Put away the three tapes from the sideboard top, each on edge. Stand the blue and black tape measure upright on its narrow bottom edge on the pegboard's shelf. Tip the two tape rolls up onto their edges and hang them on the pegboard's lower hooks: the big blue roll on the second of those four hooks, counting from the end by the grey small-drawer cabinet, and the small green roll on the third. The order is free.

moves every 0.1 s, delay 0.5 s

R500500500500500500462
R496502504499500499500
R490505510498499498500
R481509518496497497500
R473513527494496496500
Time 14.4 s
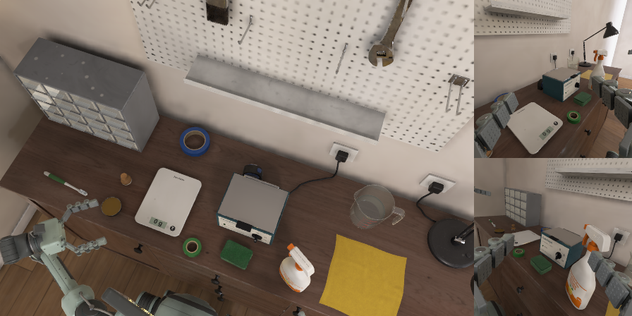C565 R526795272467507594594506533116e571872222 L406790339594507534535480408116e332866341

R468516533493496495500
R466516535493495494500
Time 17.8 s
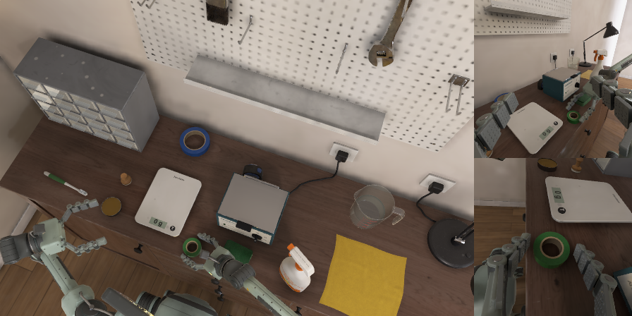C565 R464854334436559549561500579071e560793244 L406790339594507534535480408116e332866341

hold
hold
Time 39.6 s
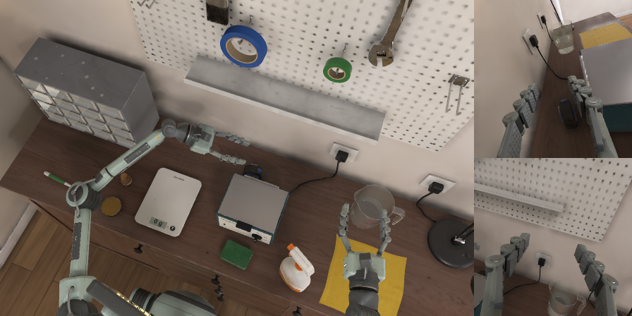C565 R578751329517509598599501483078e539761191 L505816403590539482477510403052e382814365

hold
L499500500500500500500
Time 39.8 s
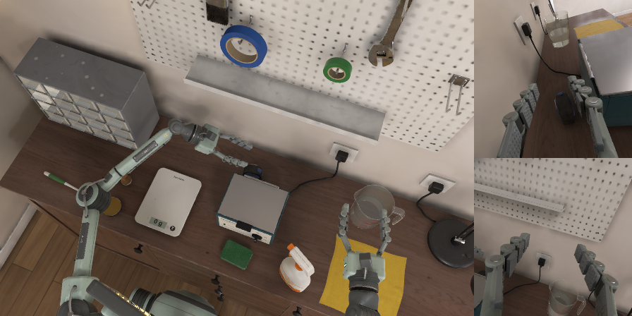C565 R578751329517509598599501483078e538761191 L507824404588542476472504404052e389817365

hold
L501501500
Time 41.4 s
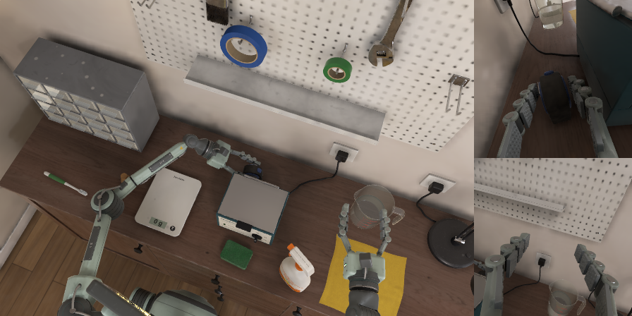C565 R578751329517509598599501483078e539761191 L515850401586543472470500405052e396830364

hold
hold
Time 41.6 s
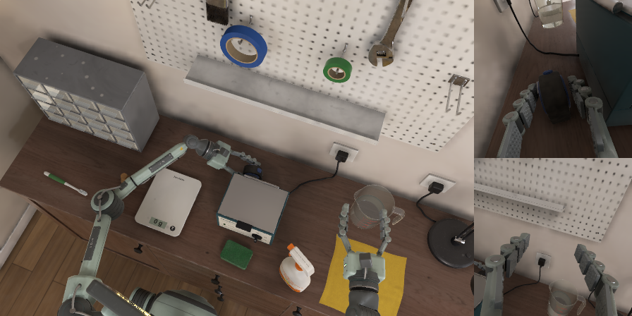C565 R578751329517509598599500483078e539761191 L515850401586543473470500405052e396830364

L500490500
L499479501
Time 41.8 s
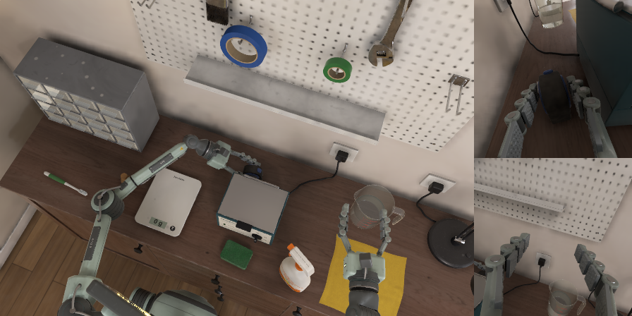C565 R578751329517509598599501483078e539761191 L515850401586543473470500405044e396830364

L497463504500497500500
L493453507500493500500e487473504
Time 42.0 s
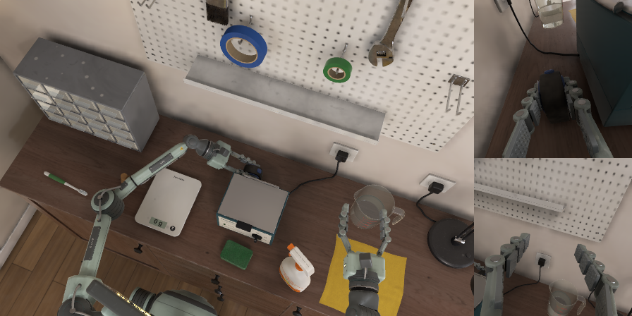C565 R578751329517509598599501483078e539761191 L515850401586543473470500405031e396830364

L489448509500490500500e480469503
L487448509499489500500
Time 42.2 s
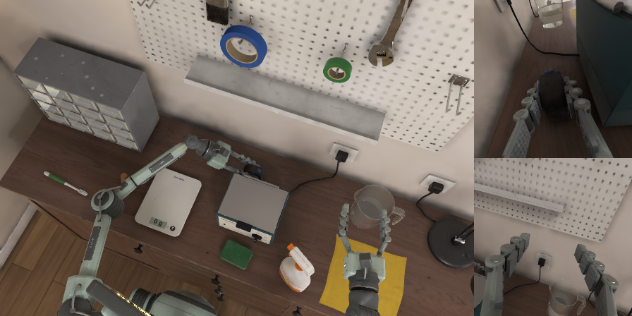C565 R578751330517509598599501483078e539761191 L515849401586543473470500405031e396830364

L485448507499488500500
L482449504500487500500
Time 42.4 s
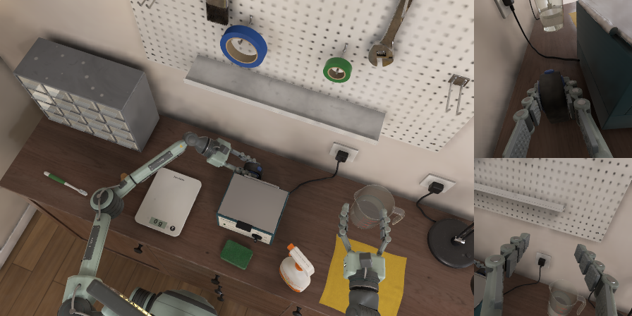C565 R578751330517509598599501483078e539761191 L515844401586544473470500405031e396828364

L480450501500486499500
L479450498500486499500
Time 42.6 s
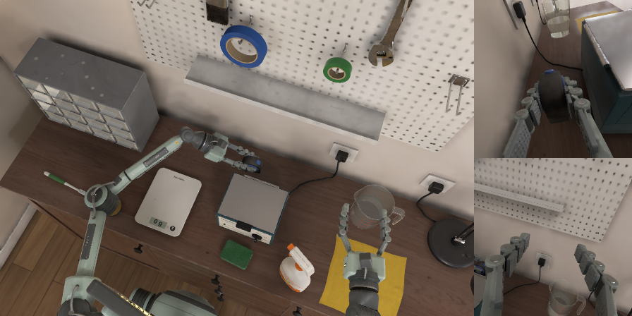C565 R578751330517509598599501483078e539761191 L513833403587544479477500403031e394822365

L478451496500486500500
L478451494500486500500
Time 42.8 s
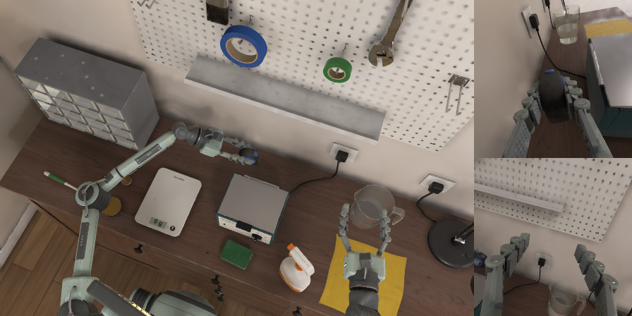C565 R578751330517509598599501483078e538761191 L510822405589544487486499401031e389816366

L477452492500486500500e478463485
L477452491499486500500e479463482
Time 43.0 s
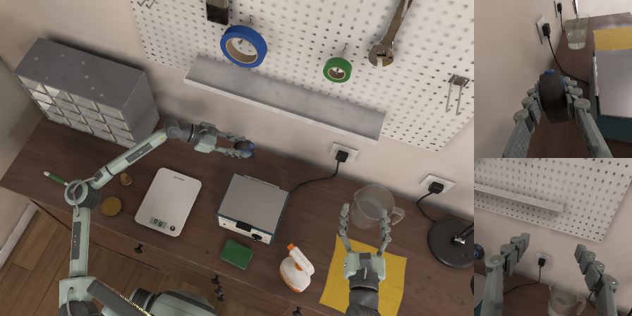C565 R578751330517509598599501483078e538761191 L506811406590544496496499400031e383809365

L476452491499486500500
L476453491500485500500
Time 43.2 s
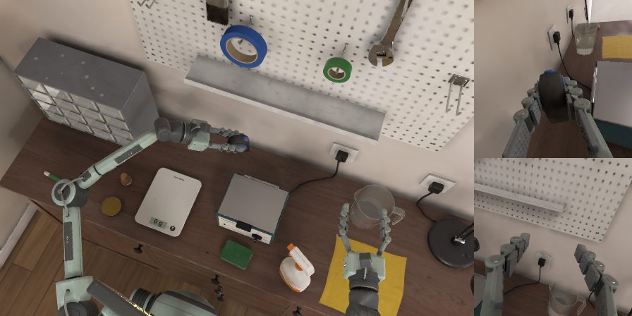C565 R578751330517509598599501483078e538761191 L501800405590544506508499400031e377802363

L477452492500484500500
L477452493500484500500
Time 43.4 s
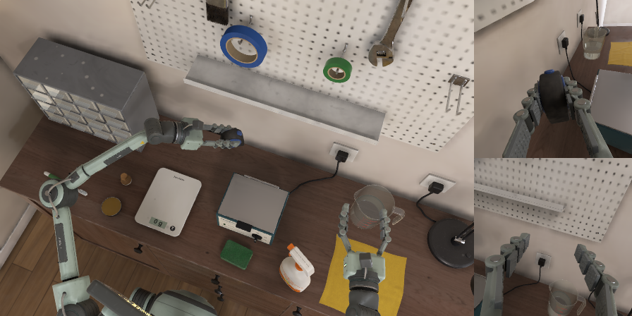C565 R578751330517509598599501483078e538761191 L496789404588544516519499402031e371794361

L478451495500484500500
L480451498500483500500
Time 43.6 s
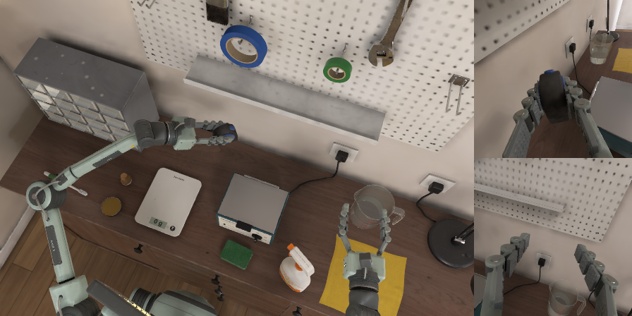C565 R578751330517509598599501483078e539761191 L491778402586544526529499404031e366786357

L483452503501482500500e512467479
L487456507501482500500
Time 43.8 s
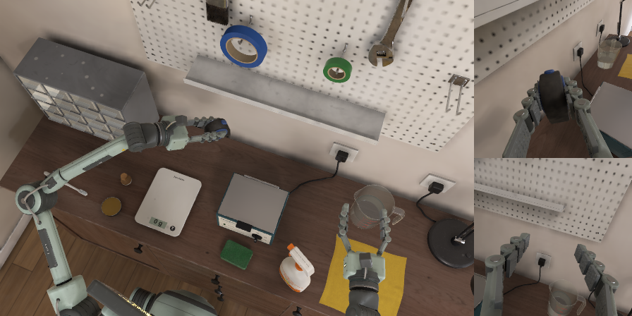C565 R578751330517509598599501483078e539761191 L484765400581544539543499410031e362775350

L492464510501485500500
L496472512501488500500
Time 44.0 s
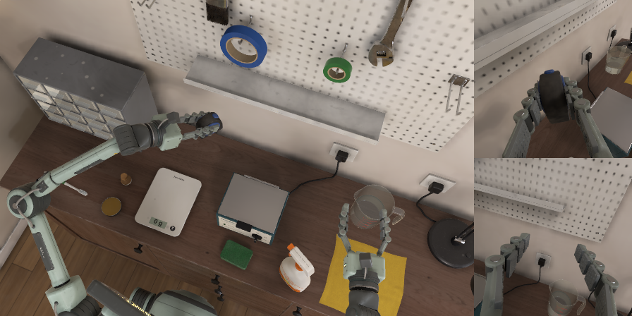C565 R578751329517509598599501483078e539761191 L480757399577544546552499414031e361772348

L498481511501491500500
L499488506501494499500
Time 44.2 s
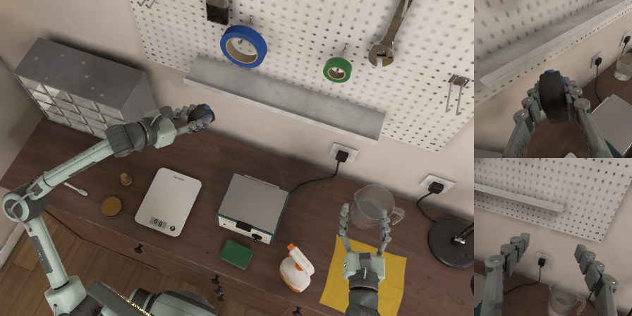C565 R578751330517509598599500483078e538761191 L476746399570544556563499422031e363765344

L499494503500497499500
L499498501500499500500
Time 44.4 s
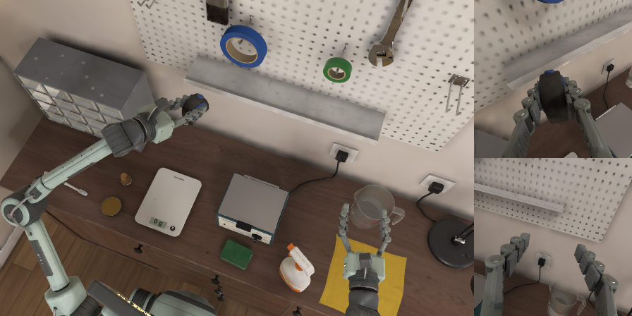C565 R578751329517509598599501483078e538761191 L473737401562544565572499431031e366758339

hold
hold
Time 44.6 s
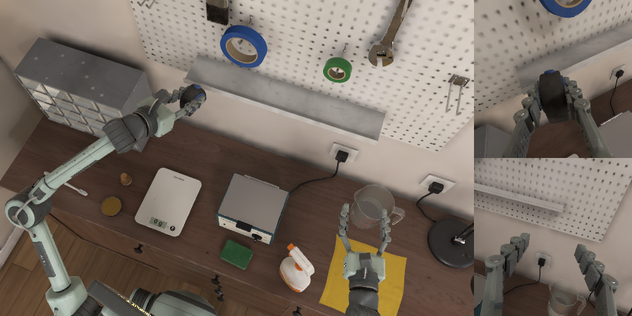C565 R578751330517509598599501483078e538761191 L472732403556544570578500437031e371754337

L503495507
L507492516501500500500
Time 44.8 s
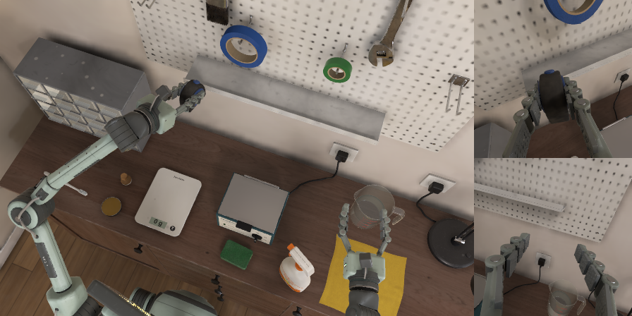C565 R578751329517509598599501483078e538761191 L472730404554543572580500440031e374753336

L512494526
L514496533
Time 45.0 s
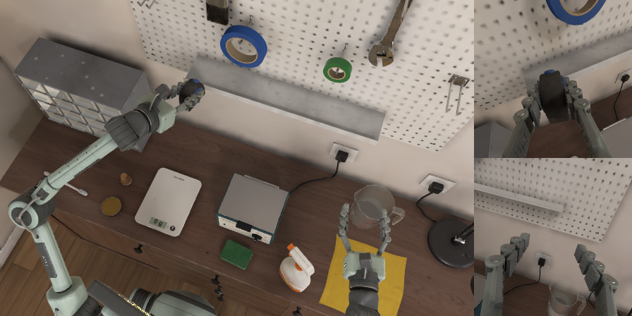C565 R578751330517509598599501483078e538761191 L472730405554544572580500441031e374752336

L514497535
L513498533
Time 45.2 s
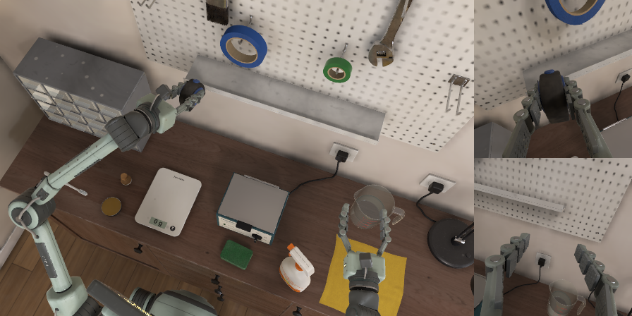C565 R578751329517509598599500483078e538761191 L472729406554544572580500441031e376752336

L511500527
L508504519
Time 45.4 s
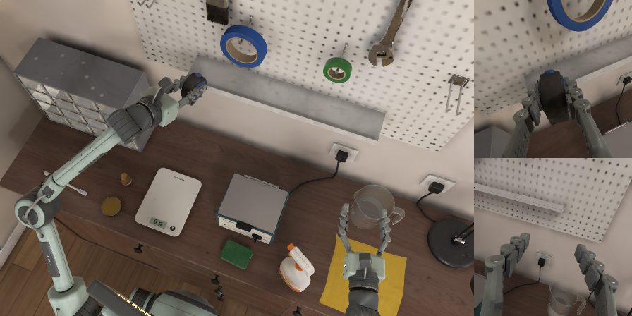C565 R578751329517509598599501483078e538761191 L475727411554544572580500440031e382752337

L504508511
L501511505
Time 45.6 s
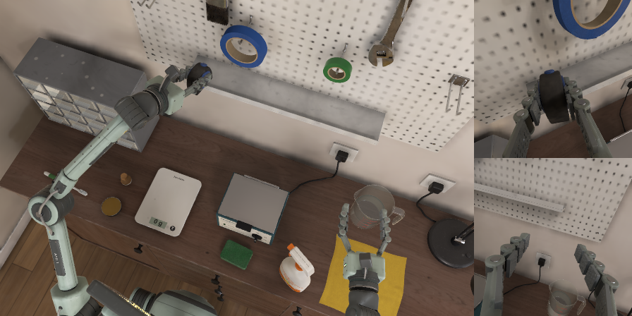C565 R578751330517509598599501483078e538761191 L478727419554544572580500440031e390753339

L499511501
L500510499500500500521
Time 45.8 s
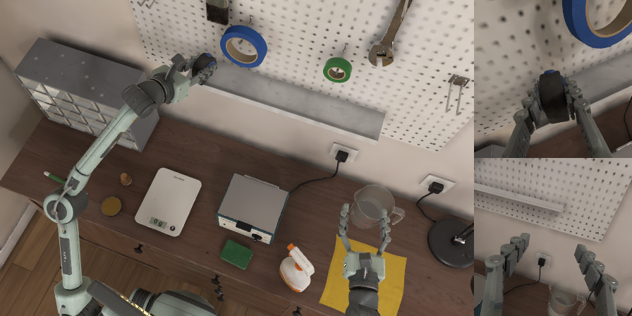C565 R578751330517509598599501483078e538761191 L480727425554544572580500440031e394754339

L500505499
hold
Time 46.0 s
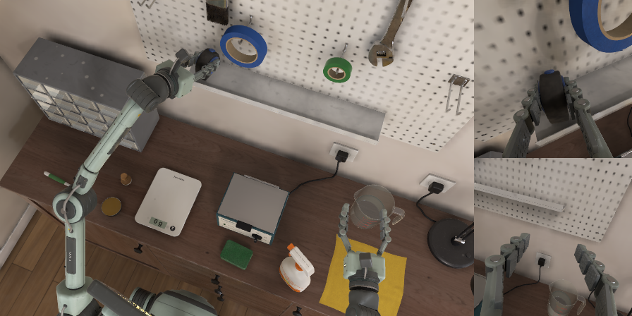C565 R578751330517509598599501483078e538761191 L482729428554543572580500441031e399755340

hold
L500501500
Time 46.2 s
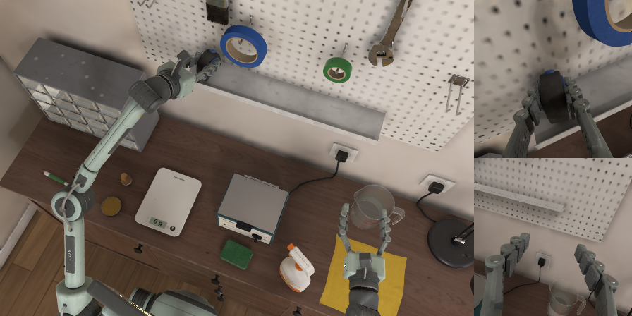C565 R578751330517509598599501483078e538761191 L482731429553543573580500441031e398756341

hold
hold
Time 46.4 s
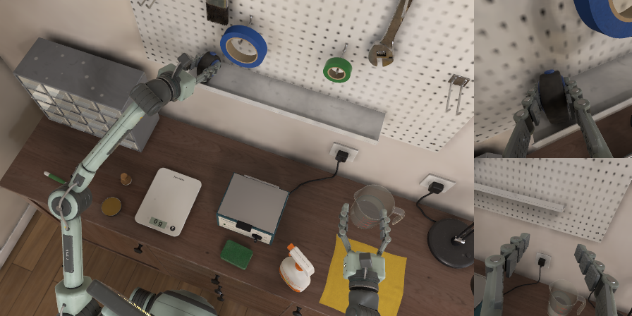C565 R578751330517509598599500483078e539761191 L482733429553543573581500441031e395757342

hold
L495499493
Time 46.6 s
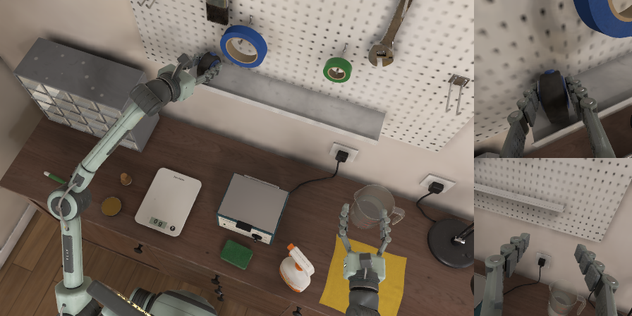C565 R578751329517509598599501483078e539761191 L482733429553543573581500441049e395757342

L489496484
L480492474
L476492466499500500500e462491489
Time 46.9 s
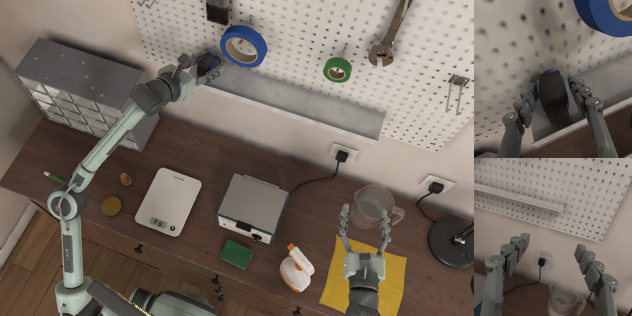C565 R578751329517509598599501483078e538761191 L482733429553543573581500441052e395757342

L474498461e458493487
L475503459499500500500e458497487
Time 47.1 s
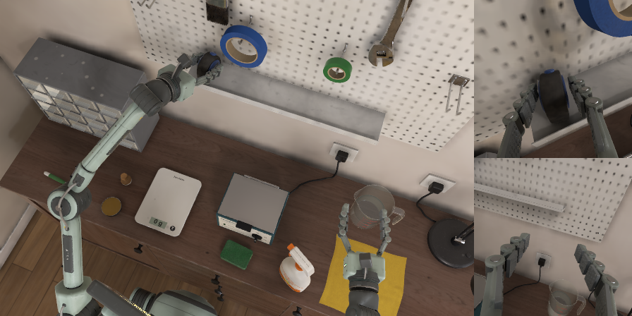C565 R578751330517509598599501483078e538761191 L482733428553543573581500441052e395757342

L478505464
L483505471
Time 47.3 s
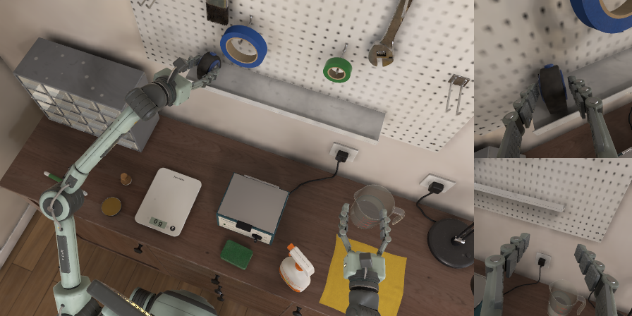C565 R578751330517509598599501483078e539761191 L477732422553543573581501441052e386756341

L488505479
L493503487
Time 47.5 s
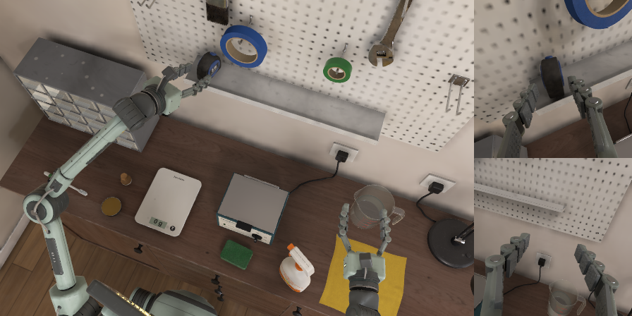C565 R578751329517509598599501483078e539761191 L473731416553543573581500441052e382755340

L497501494
L499500498
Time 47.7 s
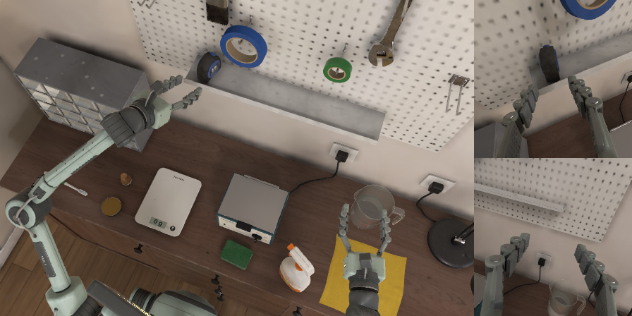C565 R578751329517509598599501483078e539761191 L466732405553542573581500441052e368754336

hold
L500500500
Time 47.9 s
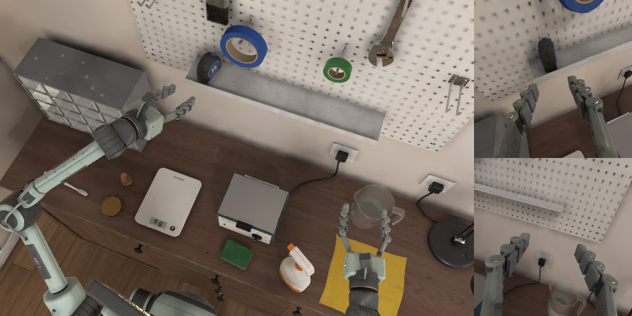C565 R578751329517509598599501483078e539761191 L464733401553542573581500441052e365754335

hold
hold
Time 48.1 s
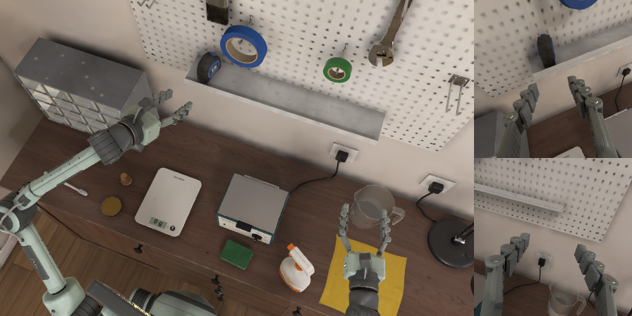C565 R578751329517509598599501483078e539761191 L462733399553543573581500441052e363755334

hold
hold
